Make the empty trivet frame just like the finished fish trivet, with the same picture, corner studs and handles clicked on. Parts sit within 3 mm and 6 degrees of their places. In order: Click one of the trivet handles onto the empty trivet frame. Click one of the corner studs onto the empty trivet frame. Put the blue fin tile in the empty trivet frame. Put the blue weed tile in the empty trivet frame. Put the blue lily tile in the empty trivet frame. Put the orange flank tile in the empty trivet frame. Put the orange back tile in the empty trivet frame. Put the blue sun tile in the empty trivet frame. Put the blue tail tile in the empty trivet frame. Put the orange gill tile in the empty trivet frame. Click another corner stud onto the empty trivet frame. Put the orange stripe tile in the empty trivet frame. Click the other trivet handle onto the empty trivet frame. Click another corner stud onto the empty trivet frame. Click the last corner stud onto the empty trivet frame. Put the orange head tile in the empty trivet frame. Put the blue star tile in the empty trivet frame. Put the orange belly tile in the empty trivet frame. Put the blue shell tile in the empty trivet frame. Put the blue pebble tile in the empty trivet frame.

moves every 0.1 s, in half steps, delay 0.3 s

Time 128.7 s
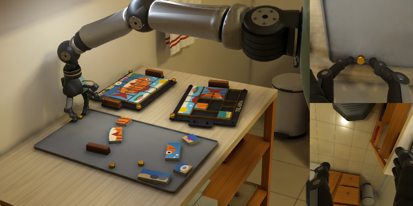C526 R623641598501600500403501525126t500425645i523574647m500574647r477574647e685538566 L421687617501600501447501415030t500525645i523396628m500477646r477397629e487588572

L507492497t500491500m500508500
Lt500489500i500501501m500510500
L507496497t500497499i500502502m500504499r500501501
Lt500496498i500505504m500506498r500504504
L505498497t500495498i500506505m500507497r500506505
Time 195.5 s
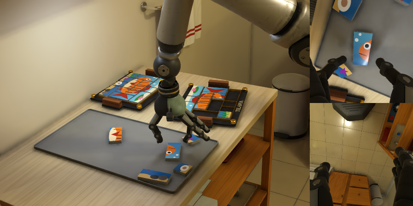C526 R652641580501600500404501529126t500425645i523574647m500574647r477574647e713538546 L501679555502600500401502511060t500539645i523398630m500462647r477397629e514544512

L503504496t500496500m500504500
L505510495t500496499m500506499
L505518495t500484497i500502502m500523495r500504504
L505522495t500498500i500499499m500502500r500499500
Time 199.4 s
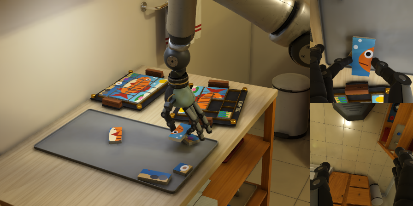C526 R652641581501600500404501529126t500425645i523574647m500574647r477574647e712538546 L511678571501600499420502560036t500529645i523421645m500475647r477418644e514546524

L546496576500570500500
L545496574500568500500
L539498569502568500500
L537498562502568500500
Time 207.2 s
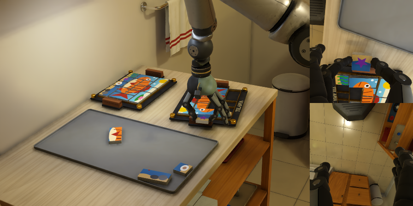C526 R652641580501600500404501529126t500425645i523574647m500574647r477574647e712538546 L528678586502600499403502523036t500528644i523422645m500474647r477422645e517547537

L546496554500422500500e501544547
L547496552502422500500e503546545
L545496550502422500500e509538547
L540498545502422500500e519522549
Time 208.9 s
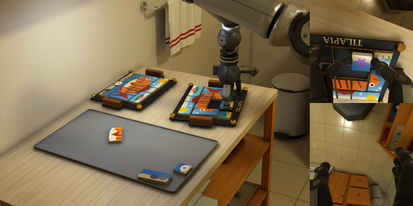C526 R652641580501600500404501529126t500425645i523574647m500574647r477574647e712538546 L552681614501600502470502405036t500528645i523422645m500474647r477422645e519566560

L494500460
L496502477502500502500
L498506489
L499510496500500502500
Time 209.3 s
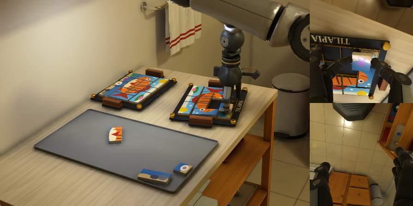C526 R652641580501600500404501529126t500425645i523574647m500574647r477574647e713538546 L550680604495600504470502405036t500528645i523422645m500474647r477422645e514567552

L498508498
L496504497
L494500499
L490498500
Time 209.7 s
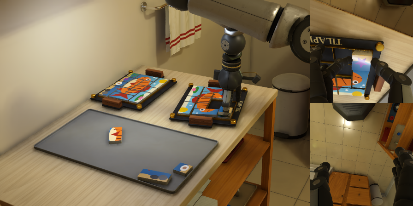C526 R652641580501600500404501529126t500425645i523574647m500574647r477574647e713538546 L550681602494600504470502405036t500528645i523422645m500474647r477422645e513568552

L490498500
L492496500
L496486499
L496478497
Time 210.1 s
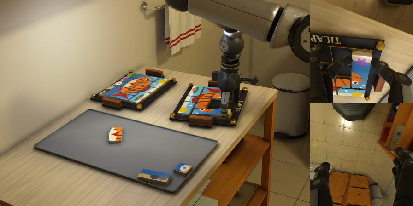C526 R652641580501600500404501529126t500425645i523574647m500574647r477574647e712538546 L548682603494600504470502405036t500528644i523422645m500474647r477422645e513569552

L499482496
hold
hold
hold
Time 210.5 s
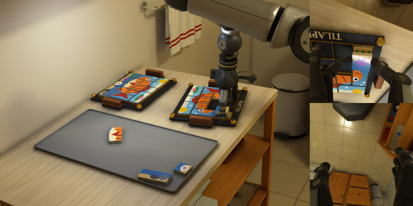C526 R652641580501600500404501529126t500425645i523574647m500574647r477574647e712538546 L547680603494600504470502405036t500528645i523422645m500474647r477422645e513568550

L509498514
L517498528
L521498537
L524500542
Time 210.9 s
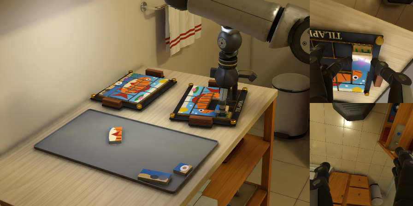C526 R652641580501600500404501529126t500425645i523574647m500574647r477574647e712538546 L547679603494600504470502405036t500528645i523422645m500474647r477422645e513568550

L519506530
L511508516
L505504505
hold
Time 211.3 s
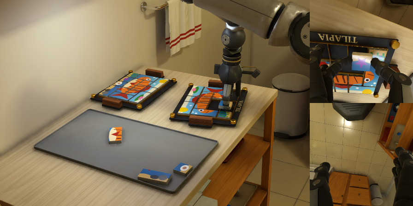C526 R652641581501600500404501529126t500425645i523574647m500574647r477574647e712538546 L552681613494600503470501405036t500528645i523422645m500474647r477422645e520565561

hold
hold
L500502498493500503500
L502506500489500504500
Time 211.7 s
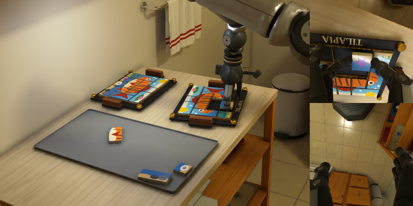C526 R652641580501600500404501529126t500425645i523574647m500574647r477574647e712538546 L552681613494600504470502405036t500528645i523422645m500474647r477422645e521565562

L506506501489500504500
L504502499493500503500
L503500496498500502500
hold
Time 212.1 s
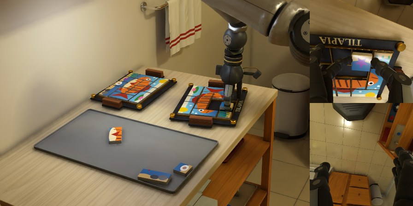C526 R652641581501600500404501529126t500425645i523574647m500574647r477574647e712538546 L553683614492600497470495405036t500528645i523422645m500474647r477422645e525564567

hold
L500496498
hold
hold
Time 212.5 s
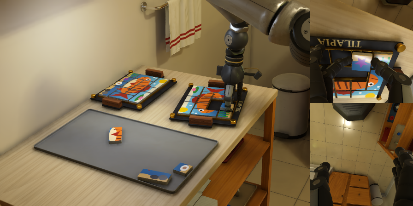C526 R652641580501600500404501529126t500425645i523574647m500574647r477574647e712538546 L553683614491600496470494405036t500528645i523422645m500474647r477422645e527563568

L500500498t500494499m500510498
Lt500498499m500503499
Lt500501500m500499500
hold
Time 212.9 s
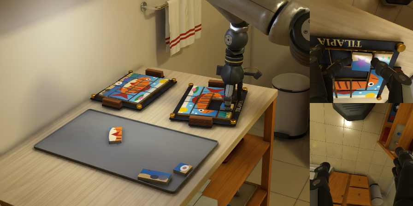C526 R652641580501600500404501529126t500425645i523574647m500574647r477574647e712538546 L553683614491600496470494405036t500528645i523422645m500474647r477422645e526563568

Lt500501500
L501496496t500501500m500499500
L501484496t500504500i500497499m500497500r500497499
L499470496t500507500i500489494m500493500r500489495
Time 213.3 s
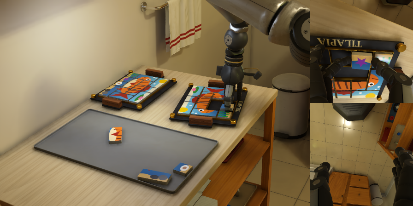C526 R652641580501600500404501529126t500425645i523574647m500574647r477574647e712538546 L553683614491600496470494405039t500529644i523422645m500472647r477422645e527564568

L491466494500504500500t500510501i500486492m500491500r500483491
L478472489500508500500t500507501i500486492r500484490
L453482481500516498500t500504500i500488492r500488491
L430492474500526498500i500490492r500491493
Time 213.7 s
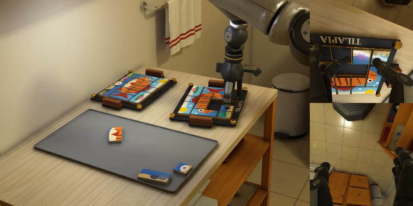C526 R652641580501600500404501529126t500425645i523574647m500574647r477574647e712538546 L552680614491600496470494405047t500533645i523416642m500468647r477416642e526562567

L415498467500530498500i500493494r500494495e450522435
L411500466500532498500i500495496e460508435
L407498463500532498500i500497498r500499499e475486440
L398496461500536498500r500497497e490464447
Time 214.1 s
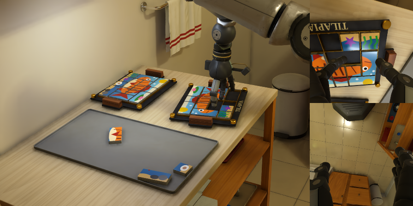C526 R652641580501600500404501529126t500425645i523574647m500574647r477574647e712538546 L537677609493600498453495412058t500539645i523400632m500463647r477398630e515565553

L386498457501540496500e499456455
L381500454501540496500e503460464
L377500453501540496500e505472474
L379500454501542496500e503484484
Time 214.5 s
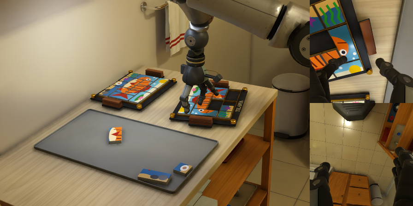C526 R652641580501600500404501529126t500425645i523574647m500574647r477574647e713538546 L518677602495600500434497425058t500539645i523397629m500463647r477400631e512561543

L378498456500542498500
L376498455500542498500
L382500456498542498500
L390500460498542498500
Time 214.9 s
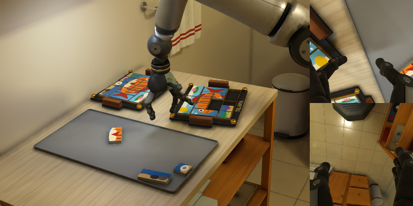C526 R652641580501600500404501529126t500425645i523574647m500574647r477574647e713538546 L487677592498600502412499453058t500539645i523398630m500463647r477400631e513554536

L407502467500540498500
L426506473500534498500
L449512480500524498500
L470512486500516500500
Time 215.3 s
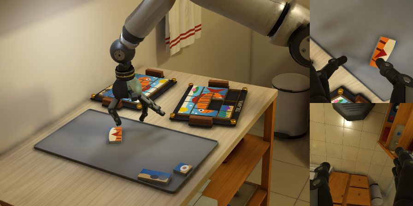C526 R652641580501600500404501529126t500425645i523574647m500574647r477574647e713538546 L465677584501600501402501479058t500539645i523398630m500463647r477400631e512557538

L483510491500508502500
hold
hold
L503498496500500500500
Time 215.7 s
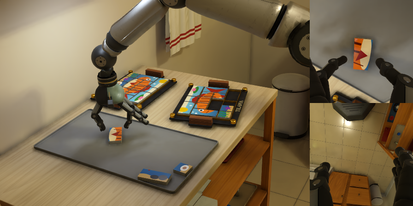C526 R652641580501600500404501529126t500425645i523574647m500574647r477574647e713538546 L455680581502600500400502496058t500539645i523398630m500463647r477400631e510563540

hold
hold
L505514497t500498500m500503500r500498498
L507530495t500494500m500506500
L507528495t500491500m500509500
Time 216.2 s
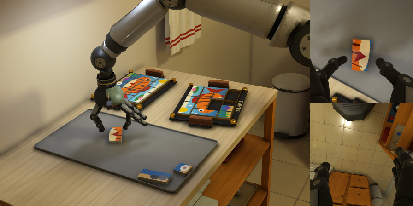C526 R652641580501600500404501529126t500425645i523574647m500574647r477574647e713538546 L454680581502600500400502497058t500539645i523398630m500463647r477400631e510564541

L505518497t500489500m500511500
L503508496t500499500m500503499
L500502498t500495499i500501501m500508498r500498498
L502500498t500493498i500504504m500511497r500502501
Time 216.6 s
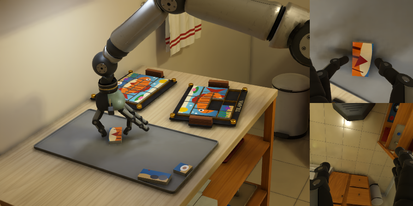C526 R652641580501600500404501529126t500425645i523574647m500574647r477574647e713538546 L455686580502600500400502497046t500533645i523398630m500469647r477401632e509568541

Lt500491498i500508506m500513497r500505504
Lt500491498i500507506r500506504
Li500506505r500504503
Li500507505m500511497r500502502
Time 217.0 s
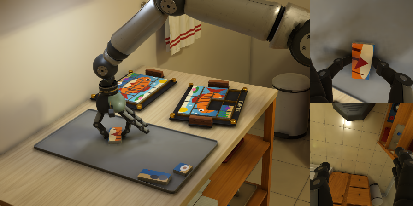C526 R652641580501600500404501529126t500425645i523574647m500574647r477574647e713538546 L455687580502600500400502497038t500530644i523399631m500475646r477402633e509568541

Li500506504
L503496496
L503484496i500504502r500501500
L503468496t500491498i500505503r500502501
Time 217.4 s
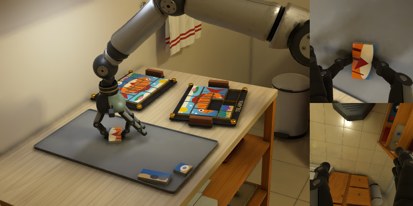C526 R652641580501600500404501529126t500425645i523574647m500574647r477574647e713538546 L455687580502600500400502497037t500530644i523409638m500476646r477411640e509568541

L506454499500506502500i500505503r500504502
L516452503500514500500i500505502r500505503
L528468512500532500500
L541488518500550500500i500503501r500504502
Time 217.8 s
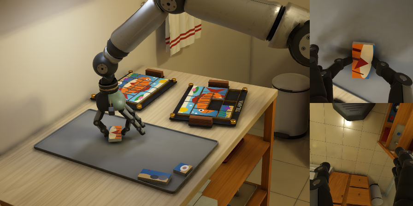C526 R652641581501600500404501529126t500425645i523574647m500574647r477574647e713538546 L455684580502600500400502497036t500529644i523414641m500475646r477412640e509566541

L556496525500564500500i500504502
L566496529502572500500e530470536
L573496533502578498500r500502501
L573496533500580498500
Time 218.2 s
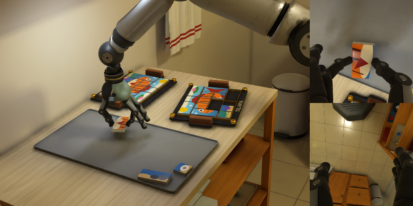C526 R652641580501600500404501529126t500425645i523574647m500574647r477574647e713538546 L463678584501600499403502526036t500529644i523419644m500475646r477417643e514557544

L571496532500580500500
L569496532502578500500
L569496532502576498500
L571496532500578498500
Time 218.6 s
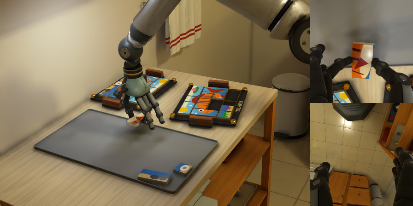C526 R652641580501600500404501529126t500425645i523574647m500574647r477574647e713538546 L478678592501600498435502576036t500529644i523422645m500475646r477419644e522550552

L571496532500578500500
L571496532502578500500
L571496532500578498500e540492534
L573496533500580498500e519496516
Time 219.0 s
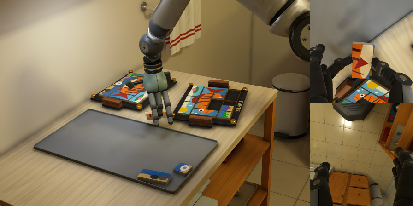C526 R652641580501600500404501529126t500425645i523574647m500574647r477574647e713538546 L494678600500600498489502599036t500529644i523422645m500475646r477420644e531546561

L569496532500578500500e500500500
L571496534502578500500e492506498
L569496532500578498500e499508506
L571496532500578498500e500512510
